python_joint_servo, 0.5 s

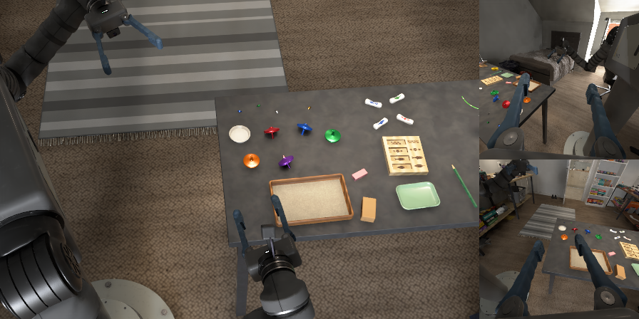R joints 9 34 13 118 -113 102 -94, 461 -215 229, 29 90 -34, 94 -20 27, 69. L joints 3 38 24 114 -88 111 -95, 385 264 297, 8 -99 -7, -99 -7 -8, 124. Camera 154 -674 1235, 28 49 -83, 88 -48 1
right.servo_j([0.152, 0.586, 0.235, 2.060, -1.967, 1.789, -1.638])
right.gripper.move(0.069)
left.servo_j([0.059, 0.663, 0.411, 1.985, -1.541, 1.939, -1.652])
left.gripper.move(0.124)

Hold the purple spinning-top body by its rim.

right.servo_j([0.569, 0.570, -0.245, 1.657, -2.155, 1.837, -1.745])
left.servo_j([0.058, 0.662, 0.413, 1.986, -1.540, 1.939, -1.652])
